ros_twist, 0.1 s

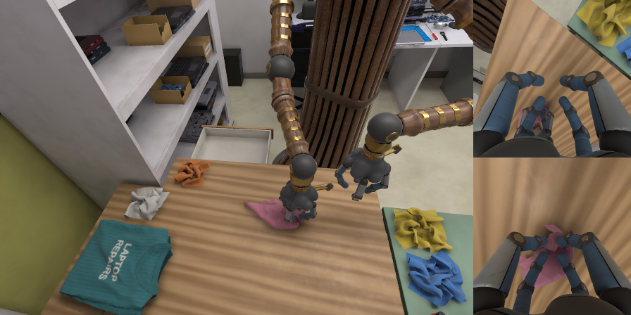R 591 285 821, 1 0 -100, 98 17 1, 37, tips 0 -26 179, 27 0 178, 0 30 178, -26 0 178. L 427 411 949, 0 -1 -100, -43 90 0, 50, tips 0 35 179, 35 0 179, 0 -34 179, -35 0 179. Base. Camera 1010 542 1699, -38 -55 -74, -74 66 -11

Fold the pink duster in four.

right_twist: {linear: {x: -0.002, y: -0.012, z: 0.101}, angular: {x: 0.01, y: -0.01, z: 0.13}}
right_gripper: {position: 0.044}
right_thumb: {thumb_x: 0.000, thumb_y: 0.000, thumb_z: 0.000}
right_index: {index_x: 0.000, index_y: 0.000, index_z: 0.000}
right_middle: {middle_x: 0.000, middle_y: 0.000, middle_z: 0.000}
right_ring: {ring_x: 0.000, ring_y: 0.000, ring_z: 0.000}
left_twist: {linear: {x: 0.000, y: 0.000, z: 0.000}, angular: {x: 0.00, y: 0.00, z: 0.00}}
left_gripper: {position: 0.050}
left_thumb: {thumb_x: 0.000, thumb_y: 0.000, thumb_z: 0.000}
left_index: {index_x: 0.000, index_y: 0.000, index_z: 0.000}
left_middle: {middle_x: 0.000, middle_y: 0.000, middle_z: 0.000}
left_ring: {ring_x: 0.000, ring_y: 0.000, ring_z: 0.000}
cmd_vel: {linear: {x: 0.000, y: 0.000}, angular: {z: 0.00}}
